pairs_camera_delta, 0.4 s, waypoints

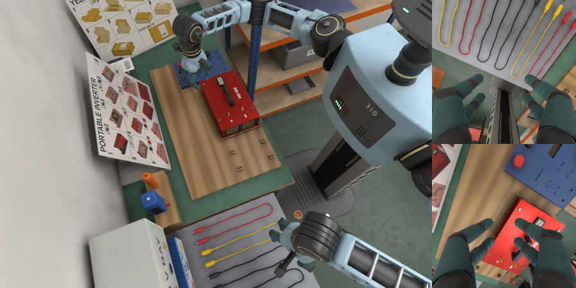R -67 -236 933, 7 44 90, 63 -71 30, 34, tips 18 -25 131, 19 25 131, -19 25 131, -19 -25 131. L 195 260 654, 6 43 90, -72 -60 34, 66, tips 18 41 131, 19 -41 131, -19 -41 131, -19 41 131. Base. Camera 896, -6 -43 -90

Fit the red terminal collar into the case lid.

R: position x=-33 y=-60 z=+73 rotation rx=-2.2 ry=-15.5 rz=-31.7 grip=+1 thumb thumb_x=+0 thumb_y=+0 thumb_z=+1 index index_x=+0 index_y=+0 index_z=+0 middle middle_x=+0 middle_y=+0 middle_z=+0 ring ring_x=+0 ring_y=+0 ring_z=+1 | L: position x=+0 y=-1 z=+0 grip=+1 thumb thumb_x=+0 thumb_y=+1 thumb_z=+0 index index_x=+0 index_y=+0 index_z=+0 middle middle_x=+0 middle_y=+0 middle_z=+0 ring ring_x=+0 ring_y=+0 ring_z=+0 | base forward=+0 left=+0 turn_left=+0.0
